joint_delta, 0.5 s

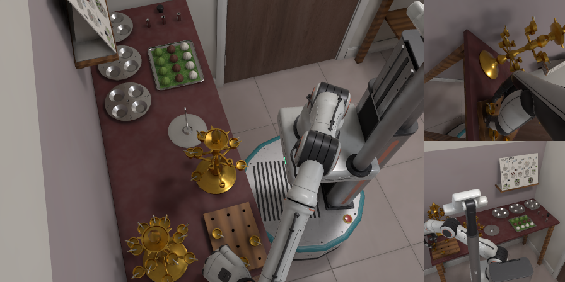R joints -64 52 64 -73 114 59, 437 469 42, -21 -36 -91, 83 -55 3, 21, tips 21 37 177, 23 96 179, 8 62 105, -14 57 94, -31 55 85. Torso joints 453. Base. Camera 497 717 1358, -3 -47 -88, -100 7 0

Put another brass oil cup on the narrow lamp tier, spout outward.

R500500500500500501494t500505500i500496500m500500499l500500500
